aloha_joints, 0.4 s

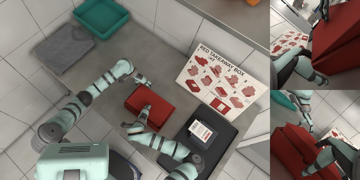R joints 73 33 -81 121 48 -110 135, 455 8 100, 29 10 -95, 95 8 30, 81, tips 13 -7 104, 18 88 104, 3 90 105. L joints 55 23 -14 60 97 -91 -31, 610 119 61, 4 -13 -99, -28 95 -14, 72, tips 13 3 104, 17 -82 105, 3 -81 105. Torso joints 241. Base. Camera 154 -128 1185, 33 22 -92, 57 -82 1
[0.952, 0.394, -0.250, 1.052, 1.685, -1.594, -0.542, 0.90, 0.013, 0.003, 0.104, 0.017, -0.082, 0.105, 0.003, -0.081, 0.105, 1.277, 0.581, -1.415, 2.104, 0.843, -1.926, 2.363, 1.00, 0.013, -0.007, 0.104, 0.018, 0.088, 0.104, 0.003, 0.090, 0.105, 0.241, 0.000, 0.000, 0.000]

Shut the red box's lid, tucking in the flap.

[0.953, 0.395, -0.250, 1.052, 1.686, -1.595, -0.542, 0.90, 0.013, 0.003, 0.104, 0.017, -0.082, 0.105, 0.003, -0.082, 0.105, 1.277, 0.575, -1.431, 2.103, 0.876, -1.918, 2.377, 1.00, 0.013, -0.011, 0.103, 0.018, 0.092, 0.102, 0.004, 0.094, 0.103, 0.240, 0.000, 0.000, 0.000]
